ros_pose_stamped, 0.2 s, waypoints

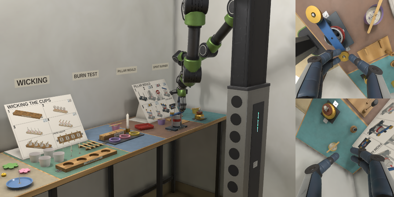R 629 -430 1031, 0 0 -100, 65 76 0, 27, tips 0 -23 146, 12 22 146, -12 22 147. L 438 -123 925, 0 0 -100, 83 -55 0, 18, tips 0 18 145, 12 -17 146, -12 -17 147. Base. Camera -984 1656 1426, 69 -70 -19, -72 -70 0
right_pose: {position: {x: 0.6287, y: -0.4304, z: 1.0308}, orientation: {x: -0.349, y: -0.937, z: 0.000, w: 0.001}}
right_gripper: {position: 0.0270}
right_thumb: {thumb_x: 0.0000, thumb_y: -0.0225, thumb_z: 0.1457}
right_index: {index_x: 0.0115, index_y: 0.0216, index_z: 0.1464}
right_middle: {middle_x: -0.0115, middle_y: 0.0217, middle_z: 0.1468}
left_pose: {position: {x: 0.4384, y: -0.1234, z: 0.9252}, orientation: {x: 0.881, y: 0.474, z: 0.000, w: 0.001}}
left_gripper: {position: 0.0179}
left_thumb: {thumb_x: 0.0000, thumb_y: 0.0180, thumb_z: 0.1454}
left_index: {index_x: 0.0115, index_y: -0.0170, index_z: 0.1463}
left_middle: {middle_x: -0.0115, middle_y: -0.0170, middle_z: 0.1466}
base: {forward: 0.0000, left: 0.0000, turn_left: 0.000}

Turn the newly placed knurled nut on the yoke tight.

right_pose: {position: {x: 0.6290, y: -0.4310, z: 1.0302}, orientation: {x: -0.352, y: -0.936, z: 0.001, w: -0.001}}
right_gripper: {position: 0.0271}
right_thumb: {thumb_x: 0.0000, thumb_y: -0.0226, thumb_z: 0.1458}
right_index: {index_x: 0.0115, index_y: 0.0218, index_z: 0.1464}
right_middle: {middle_x: -0.0115, middle_y: 0.0213, middle_z: 0.1467}
left_pose: {position: {x: 0.4381, y: -0.1230, z: 0.9314}, orientation: {x: 0.872, y: 0.489, z: 0.000, w: 0.001}}
left_gripper: {position: 0.0044}
left_thumb: {thumb_x: 0.0000, thumb_y: 0.0190, thumb_z: 0.1454}
left_index: {index_x: 0.0115, index_y: -0.0160, index_z: 0.1463}
left_middle: {middle_x: -0.0115, middle_y: -0.0160, middle_z: 0.1466}
base: {forward: 0.0001, left: -0.0001, turn_left: -0.001}
